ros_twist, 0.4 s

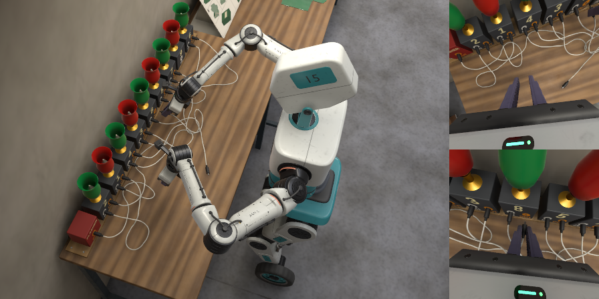R 628 -95 69, 47 0 -88, -1 -100 0, 13. L 486 249 178, 27 -6 -96, -24 -97 0, 27. Base. Camera 103 968 1804, 12 -48 -87, -96 -29 3

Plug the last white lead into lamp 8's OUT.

right_twist: {linear: {x: 0.021, y: -0.005, z: -0.013}, angular: {x: 0.00, y: -0.01, z: -0.06}}
right_gripper: {position: 0.000}
left_twist: {linear: {x: 0.000, y: 0.000, z: 0.000}, angular: {x: 0.00, y: 0.00, z: 0.00}}
left_gripper: {position: 0.027}
cmd_vel: {linear: {x: 0.000, y: 0.000}, angular: {z: 0.000}}
